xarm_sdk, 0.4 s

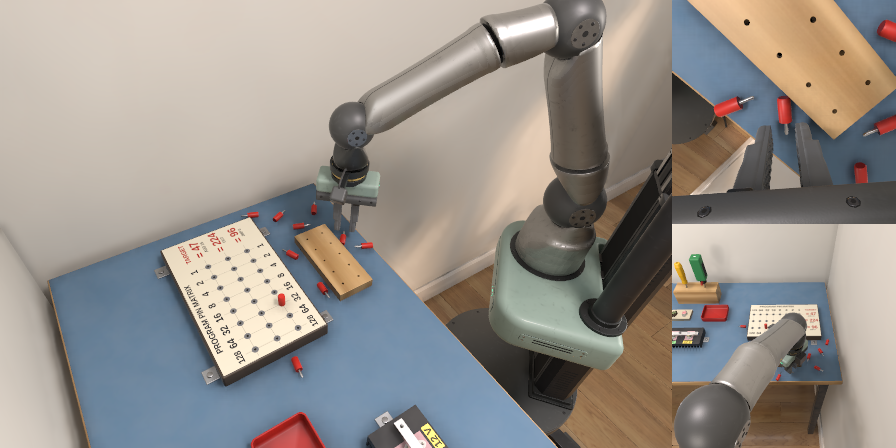R 468 205 858, 0 0 -100, 98 18 0, 18. Base. Camera 299 847 1499, 20 -69 -70, -95 -31 3
arm.set_servo_cartesian([467.6, 205.2, 857.7, 179.8, -0.2, 100.2])
arm.set_gripper_position(142)
base.move(0.0, 0.0, 0.0)

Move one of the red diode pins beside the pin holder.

arm.set_servo_cartesian([467.6, 205.3, 838.2, 179.9, -0.2, 100.4])
base.move(-0.1, 0.1, 0.0)
